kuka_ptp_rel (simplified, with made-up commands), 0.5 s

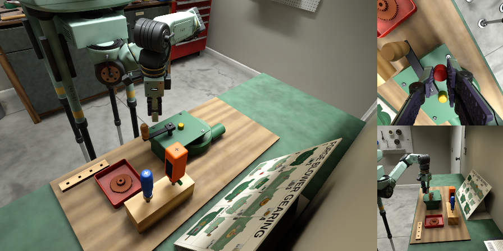R joints -68 114 62 122 54 98 61, 558 -18 184, -1 0 -100, -83 56 0, 19. Torso joints 616. Camera 994 -318 623, -51 54 -68, 67 74 8

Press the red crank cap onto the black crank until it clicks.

PTP_REL {A1 -0.55, A2 0.19, A3 2.30, A4 -6.14, A5 1.87, A6 1.70, A7 -12.80}
GRIP(1.0)
